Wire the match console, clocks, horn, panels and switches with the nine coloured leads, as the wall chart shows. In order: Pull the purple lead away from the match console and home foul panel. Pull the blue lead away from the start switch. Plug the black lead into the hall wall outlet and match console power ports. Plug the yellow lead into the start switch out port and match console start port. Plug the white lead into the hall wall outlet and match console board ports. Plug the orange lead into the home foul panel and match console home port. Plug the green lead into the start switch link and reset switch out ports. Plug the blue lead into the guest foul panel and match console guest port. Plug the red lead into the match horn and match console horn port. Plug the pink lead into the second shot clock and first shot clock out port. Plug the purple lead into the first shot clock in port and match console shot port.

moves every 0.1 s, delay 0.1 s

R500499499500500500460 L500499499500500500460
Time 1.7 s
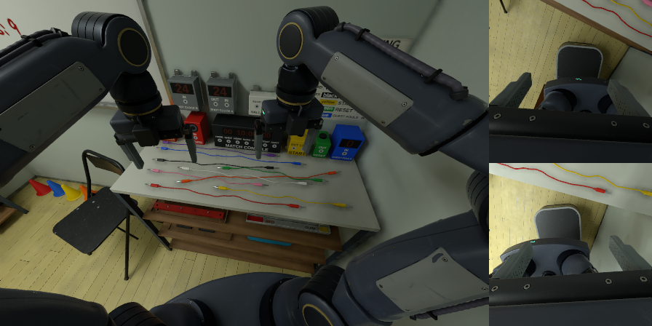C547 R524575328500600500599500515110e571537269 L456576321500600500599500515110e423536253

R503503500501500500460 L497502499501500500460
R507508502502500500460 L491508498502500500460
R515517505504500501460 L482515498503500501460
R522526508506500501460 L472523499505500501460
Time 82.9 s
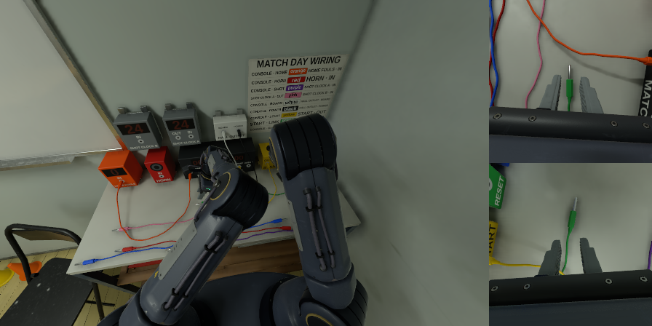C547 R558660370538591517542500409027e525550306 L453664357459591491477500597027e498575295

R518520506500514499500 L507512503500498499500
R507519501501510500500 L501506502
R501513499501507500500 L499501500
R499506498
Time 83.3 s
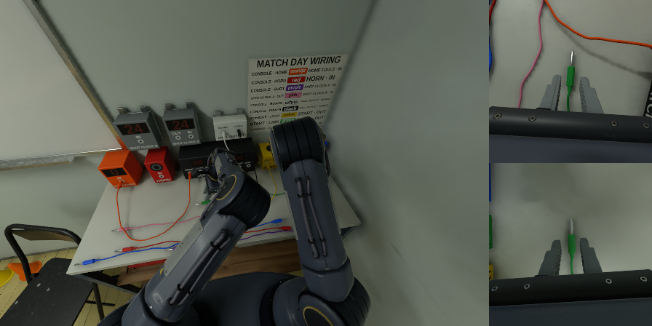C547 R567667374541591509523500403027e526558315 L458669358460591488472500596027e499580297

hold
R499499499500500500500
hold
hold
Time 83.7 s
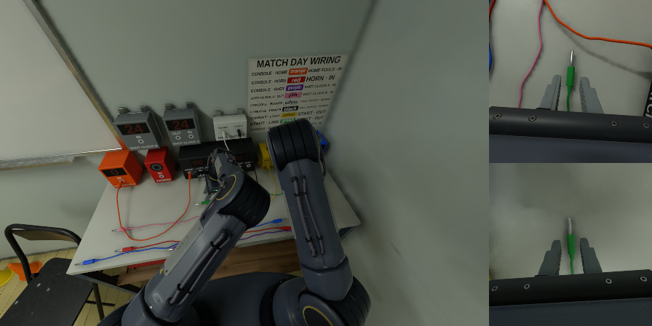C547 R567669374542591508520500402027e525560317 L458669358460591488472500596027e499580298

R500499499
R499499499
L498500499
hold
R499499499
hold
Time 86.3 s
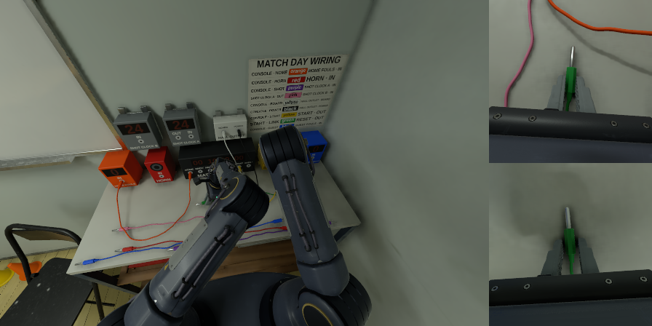C547 R566682374541591507518500402022e522568323 L456682358459590488472500596014e500587302

R500500498500500500500
hold
hold
hold
R498498498500498500500 L501494499
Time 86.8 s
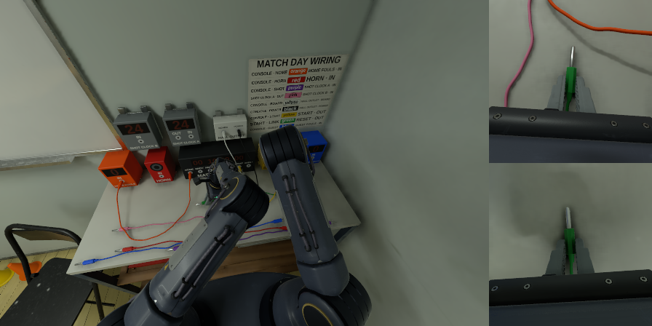C547 R566682374541591508518500402014e522568323 L456682358459590488472500596014e500587301

R497497499501496500500 L503487500
R495494500502493500500 L503476499
R495492500502490501500 L503468498
R495491500503488501500 L504467495501502500500
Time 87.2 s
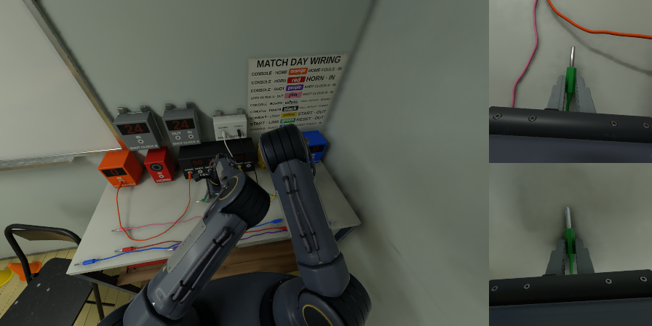C547 R564680374540591512526501404014e522566321 L458674358459591488472500596014e500583299

R496492500503487501500 L507471492501504500500e506484482
R500491501503487501500 L512480491502509501500
R503491502503486501500 L518488492504513501500
R503492502503486502500 L524494493505516501500
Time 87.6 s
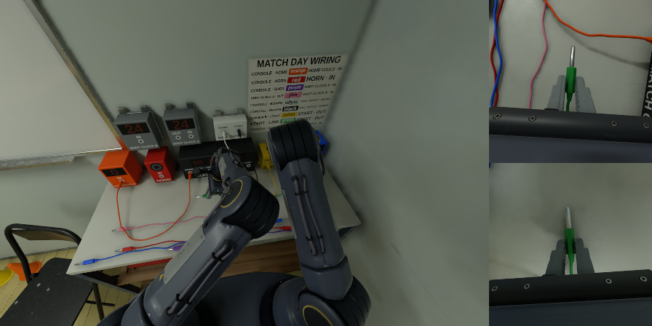C547 R564677374535590524545506411014e525561318 L462664355458590495482497598014e502576291

R502492501503487502500 L528496495505517501500
R500491501503486502500 L531497496505517500500
R499491501503486502500 L533498496506518499500
R498491501502487502500 L534498495506518499500
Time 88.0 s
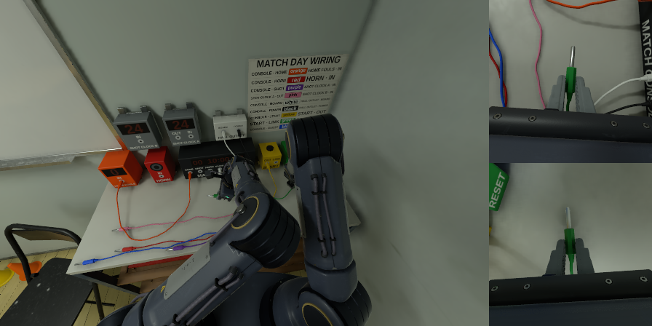C547 R565673376526590534562511423014e533556315 L475662354458590513508489599014e508572279

R497491501502486502500 L534497495505517499500
R497491500502486502500 L534498495505517498500
R497491500502486503500 L535498495505518498500
R497491499502486503500 L535497494505518498500
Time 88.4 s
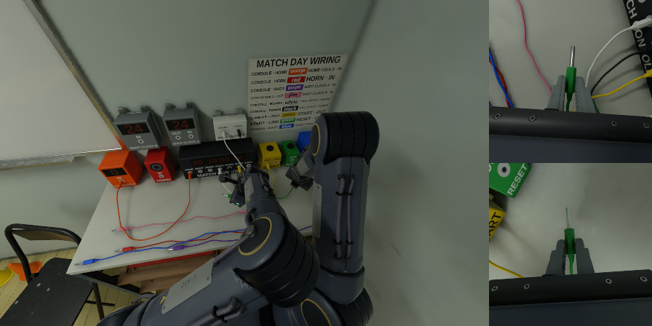C547 R564670376515590542577516438014e544551311 L490662352466589531534481592014e511568268

R497491499502486503500 L536497495505518497500
R497491500502486503500 L536498495505517497500
R497491500502486503500 L535498495505517496500
R497491499501486503500 L535497497505518496500
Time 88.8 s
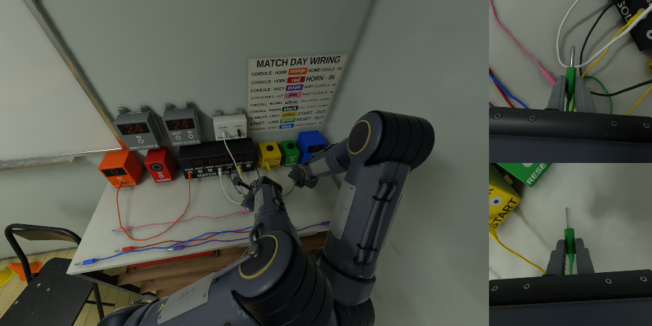C547 R563667377502589546587521456014e560549307 L506661350479587545556473578014e511565260

R496491499501486503500 L534497499504517496500
R497491499501486503500 L535497501503517496500
R497491500501486503500 L534497505503517496500
R498491502501486503500 L531498514504517495500
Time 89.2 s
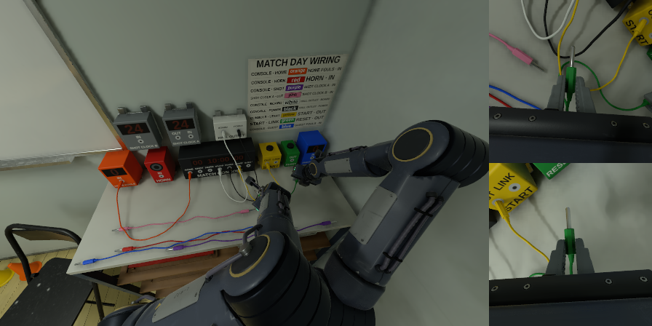C547 R562663377488588546594525476014e578551301 L522660350498585553573465559014e508562259

R500492505501486503500 L529497524503517495500
R502493510500486504500e535522496 L527497534502517495500
R506494516500487504500e533526500 L525498543502516495500
R510496522501487503500e528529506 L524498546502516495500
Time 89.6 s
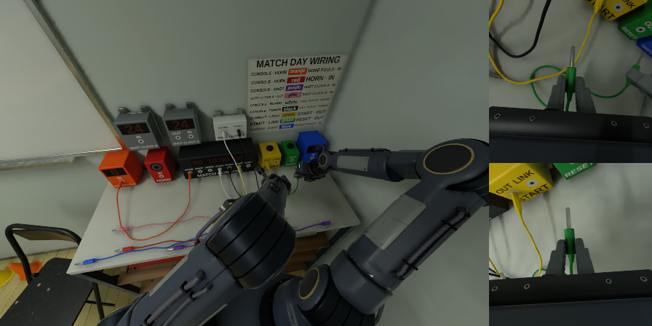C547 R563660381474587543595530496014e593558297 L535659363517582554582458538014e502561272

R511499526501488503500 L523497546502516495500
R510504525500491502500 L520498545502514495500
R507509520500494501500 L515502541501512496500
R503512516500496501500 L508508532501508497500
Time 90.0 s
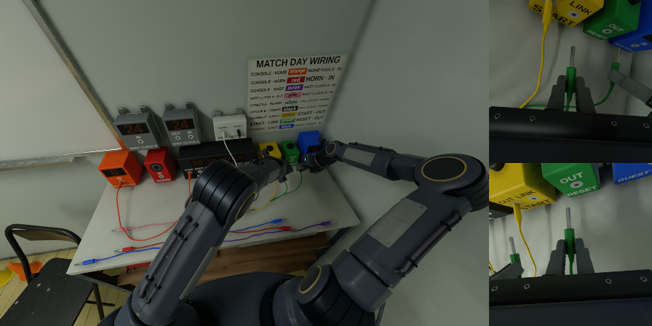C547 R568661391465585538593534511014e602571301 L545659382534579551586452518014e491567294

R500514512500497501500 L501515524
R499515509 L499521516500501499500
R499514507 L497522511
R498511505 L497517507
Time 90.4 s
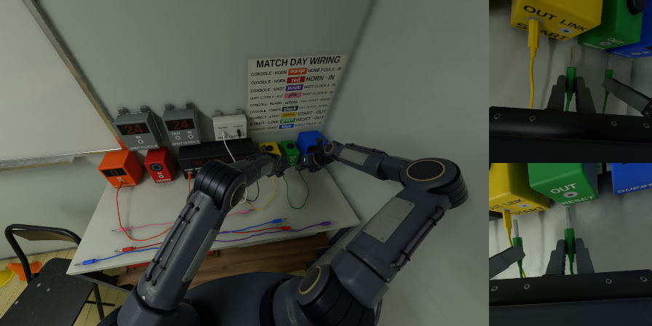C547 R568668397462585536593535515014e604580307 L546666393539578549585450513014e487579306

R498508503 L498511504
R499503500 L499505501
hold
hold
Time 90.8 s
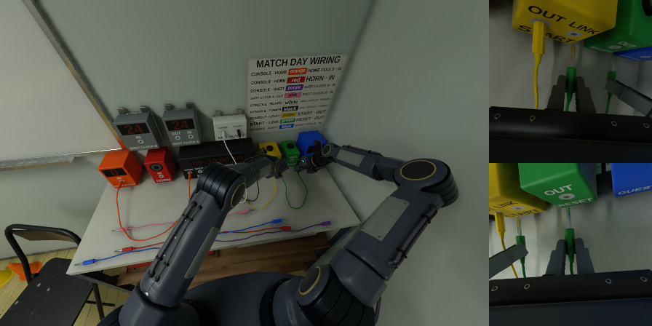C547 R568671398462585537593535515014e603582309 L546671395539578549585450513014e487584309

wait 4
R498499499
hold
hold
hold
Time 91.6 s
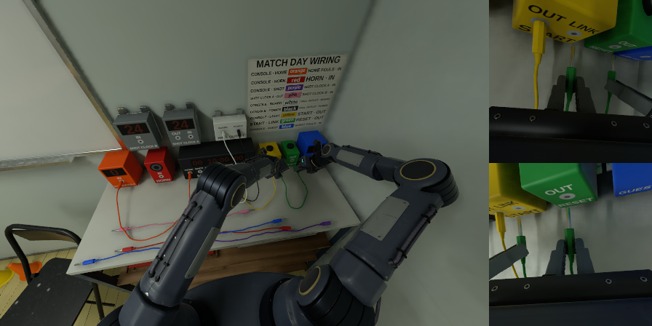C547 R568671398462585537593535514014e603582309 L546671395539578549585450513014e487584309

R500498501 L499499501
R499498504501500499500 L498499504
R498499508 L497500506
R498499511 L497499507500501501500
R498499513500501500500 L498499508
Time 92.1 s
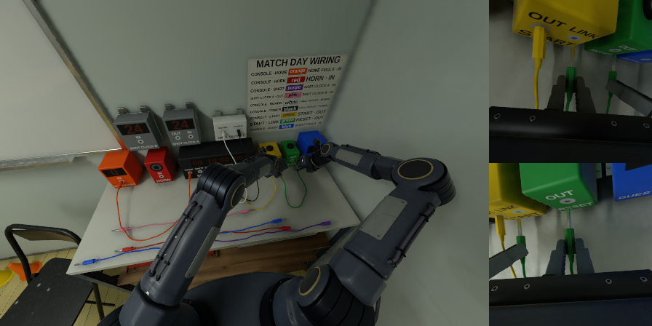C547 R568671400463585537593534515014e603583311 L546671397539578549585450513014e487585310

R497499514 L497499510
R497499516 L497499512
R497498517 L497499514
R497499517 L496499515
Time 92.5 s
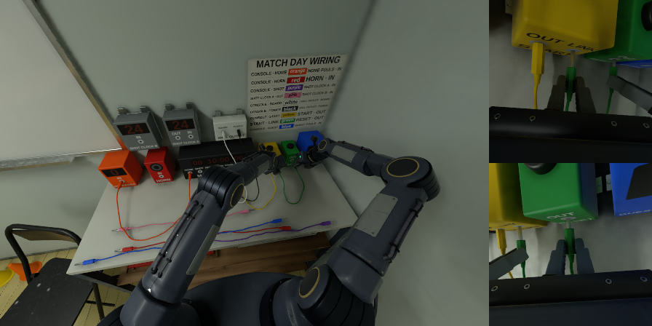C547 R567671407463585537593534514014e600586315 L545671402538579548586451513014e486590313

R497499518 L496499517
R498499513 L497499517
L496499518502499499500
L497499515
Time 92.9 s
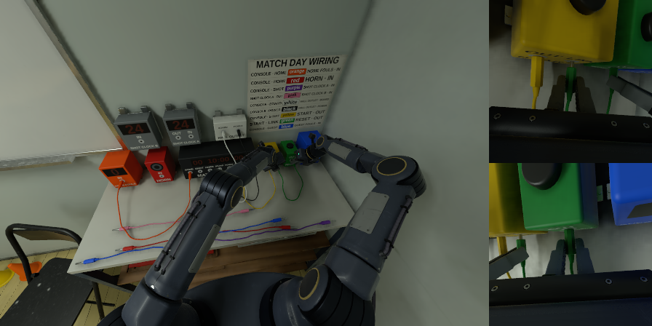C546 R566671411463586535593534514014e598589320 L544671407538580547586451513014e486596317

L497499511
hold
hold
R499499504 L498499503
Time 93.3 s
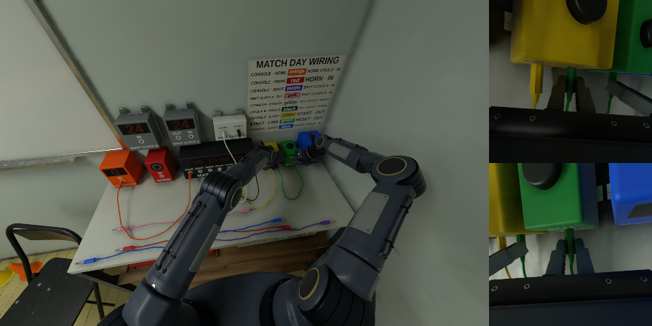C546 R566671411463586535593534514014e598589320 L544671408538579547586451513014e485598317

R500499498 L499499498
R500499497 L499499497
hold
hold
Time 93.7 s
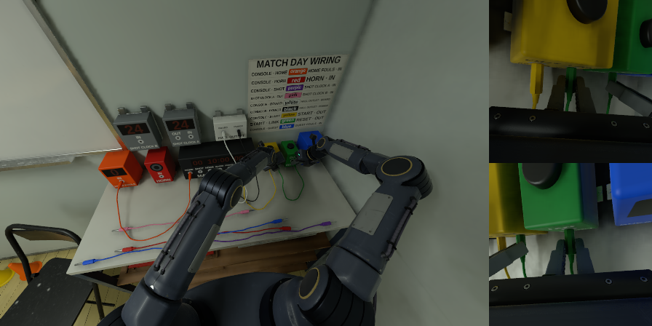C547 R566671409463585537593534514014e599587317 L544671406539579548586450513014e485595315

R499498498501500500514 L498499498500500500514
hold
hold
hold
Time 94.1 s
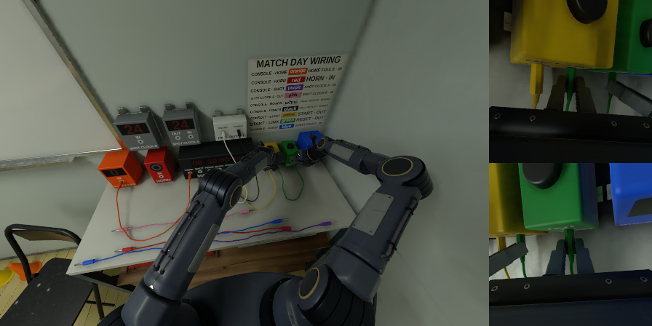C547 R566671409463585537593534514014e599587316 L544671406539579548586450513022e485594314

hold
hold
L499498499
L497495496
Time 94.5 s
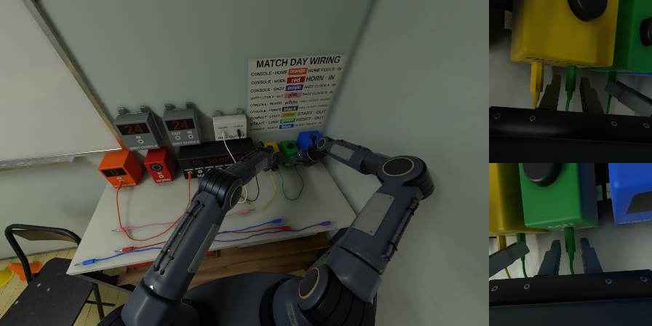C547 R567671408463585538593534514028e599587316 L544671406539579548586450513028e485594315

L496490492
L497481486501500500500
L499474480
R501495496 L504474478500499501500
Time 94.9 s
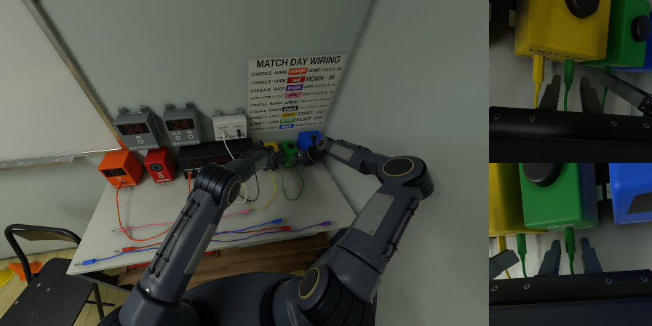C547 R566671408463585538593534514028e599587316 L543665402539578549586450512028e484588312

R503490494500501499500 L508479476
R506482489500503499500 L502489469500497501500
R506475483500506499500e502476482 L493495461500495501500
R502474477500511497500e496466478 L484498454499494502500
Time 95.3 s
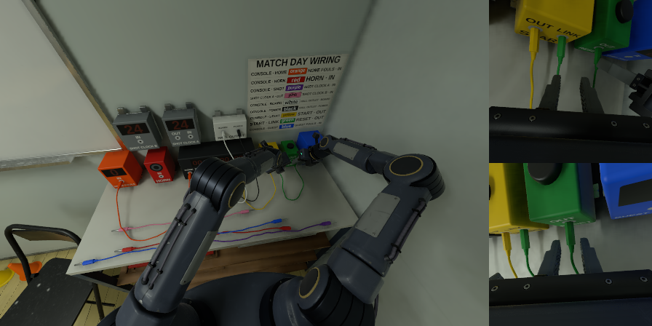C547 R569666405465585539594533511028e600583313 L544658390536579550586451516028e487575304

R497478473500514496500e487459479 L478499450499494502500
R491487471500516496500 L476500449499493502500
R486495470500517496500 L475501450499493502500
R484499469499517496500 L473501451499493503500
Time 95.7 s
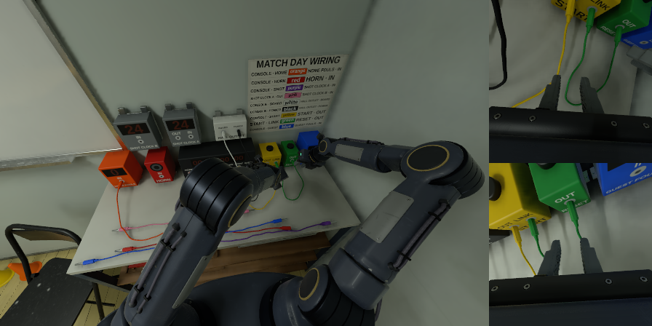C547 R567659394479587545596528490028e594566304 L536658369529580552585453524028e489561289

R483500469499517496500 L468500455499492503500
R484500470499517496500 L462500463499491503500
R485499471499517497500e457477495 L457500472498490503500
R485500471498517497500e456481494 L453500478498489504500
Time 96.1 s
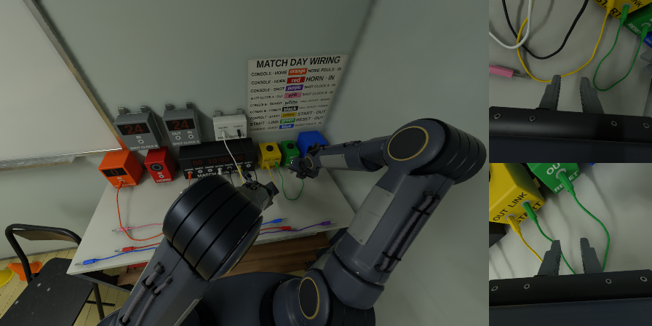C547 R560659381496588547591522466028e576551301 L521658351519582554583457535028e491552273

R485500470498517497500 L449500481498488504500
R484500468498517497500 L446500482498488504500
R483499467498518496500 L444500482498488503500
R483499467497518496500 L444501482498488503500
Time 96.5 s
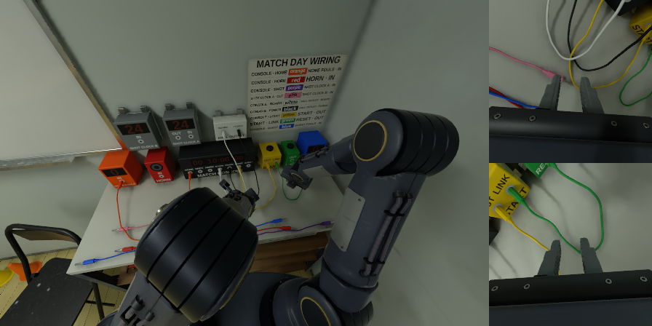C547 R553659368511589544581517444028e556543298 L499658344505584554578462551028e489548265

R482499467497518497500 L443501482497487504500
R483500467497518497500 L445500481497488504500
R484500467497517497500 L446499482498488503500
R483500466497517498500 L445500482497488503500
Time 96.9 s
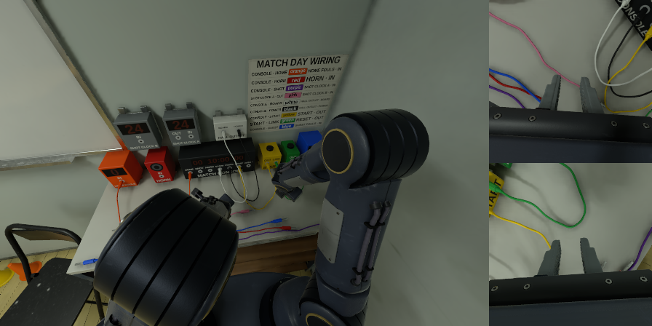C547 R546659354527590535563511423028e541540293 L474659336492586550568468566028e485544262

R483501467497517498500 L446500481497488503500
R483503469496517498500 L445500481497487503500
R484505470496518498500 L444500481497487503500
R489512476496517499500 L445500481497488503500
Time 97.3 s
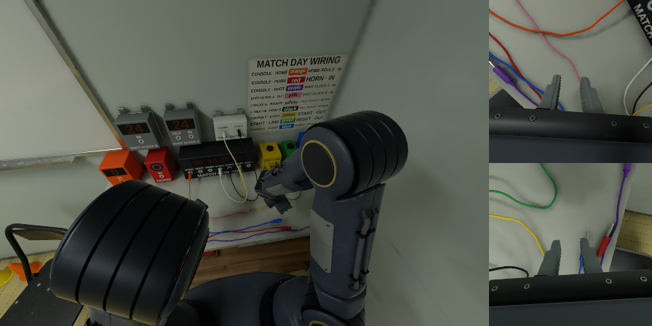C547 R539660340537590522542505409028e533540290 L450659329479588544556474579028e479542264

R493520484497516499500e481512518 L445500481496488502500
R497520492497512499500e484513520 L446500481496488502500
R499517496498509500500 L445500481496487502500
R500509498499505500500 L447499480497487502500
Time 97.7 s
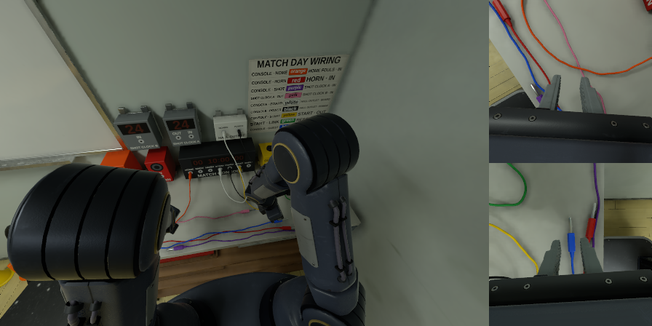C547 R536668334542590509521500402028e525544295 L426659320470589534541480589028e469540268

L447499480497488502500
L446499481496488502500
L446499481496488502500
L447500481496488502500
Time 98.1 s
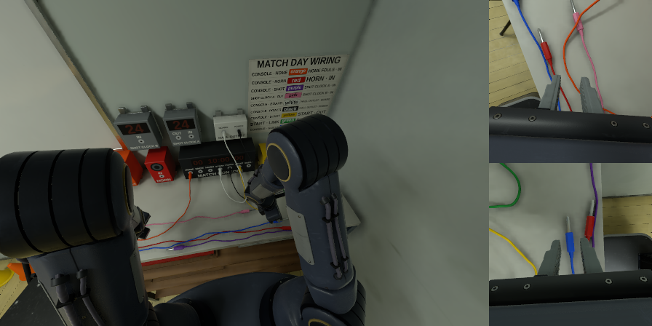C547 R536669334542590507518499402028e523546298 L402659312463590523524486596028e457539274

L446500480496487501500
L448499481496488501500
L448499481496488501500
L451501481496488501500
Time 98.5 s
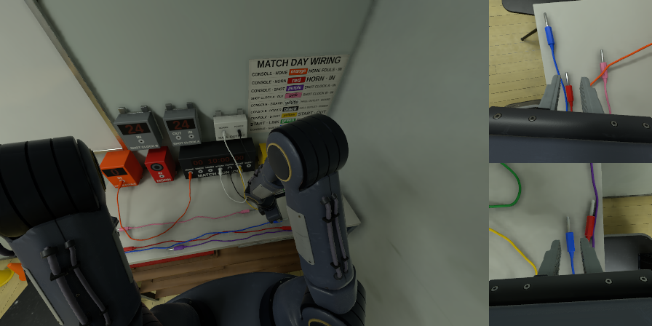C547 R536669334542590507518499402028e523546298 L378659304459591509506492600028e444541280

L454503482496488500500
L464510485497488500500
L478519490497489500500
R501500499 L491520495497492500500
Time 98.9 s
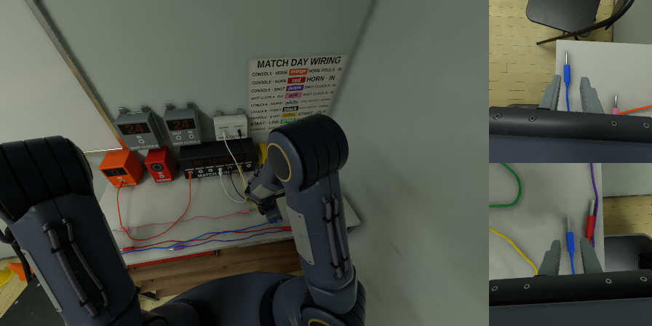C547 R536669334542590507518499402028e523546298 L360663298458591497487498599028e432547288

L498516498498494500500
L501509499
hold
hold
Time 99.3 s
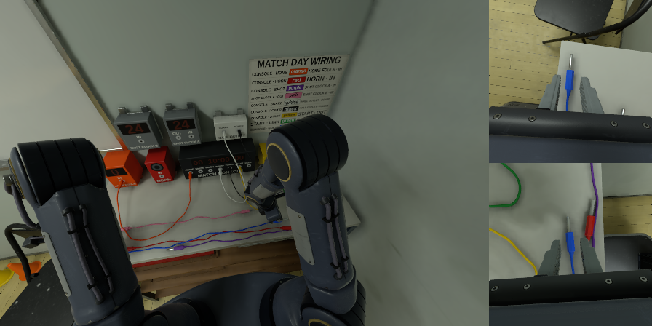C547 R536669334542590507518499402028e523546297 L358670297459591491480500598028e429553296

L501499499
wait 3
R502500500 L502499499
hold
R502500500
